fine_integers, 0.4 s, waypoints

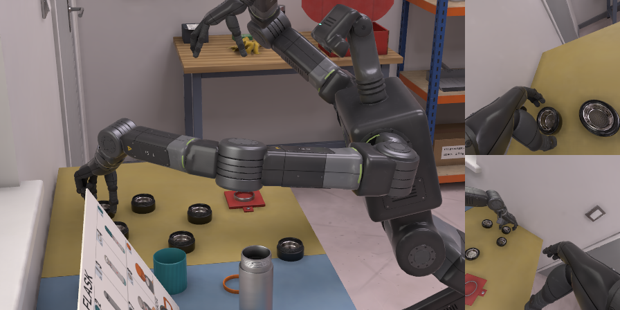R 447 -141 346, 0 0 -100, 100 0 0, 96, tips 15 -12 123, 21 106 124, 4 106 125, -13 107 122, -28 104 102. L 728 61 37, 0 0 -100, -72 70 0, 71, tips 15 -4 125, 24 -90 125, 6 -90 125, -10 -40 66, -22 -39 60. Base. Camera 425 1617 794, 0 -93 -38, -100 1 0
44744,-14068,34574,22211,22206,2,9600,1494,-1203,12306,2111,10564,12424,395,10632,12533,-1254,10668,12163,-2814,10436,10223,72795,6089,3653,12266,-28922,37,7055,1507,-435,12471,2408,-8957,12525,588,-9023,12546,-1012,-3994,6608,-2167,-3867,5959,0,0,0

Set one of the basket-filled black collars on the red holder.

44740,-14054,34550,22210,22207,-19,9600,1492,-1200,12307,2112,10562,12425,393,10631,12533,-1256,10665,12164,-2815,10434,10224,72820,6109,1904,12279,-28925,57,7156,1520,-359,12467,2405,-9004,12522,583,-9080,12544,-1019,-3999,6581,-2121,-3917,5924,13,10,-2
